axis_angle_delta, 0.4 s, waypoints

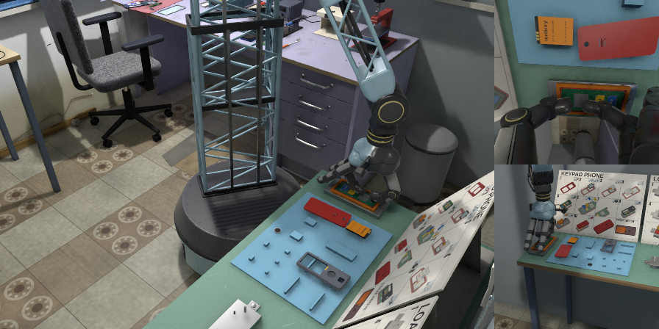R 666 169 29, 0 1 -100, -82 -58 -1, 14, tips 0 -19 157, 30 123 159, 0 18 160, -30 123 159. Camera 1421 -355 798, -77 20 -61, 26 97 0

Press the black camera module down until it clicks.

position: -0.1 -0.1 -0.9; rotation: -0.55 0.81 0.21 0.3; gripper: 1.6; thumb: 0.0 -0.2 0.3; index: 0.0 0.4 -0.3; middle: 0.0 0.0 0.0; ring: 0.0 0.3 -0.3
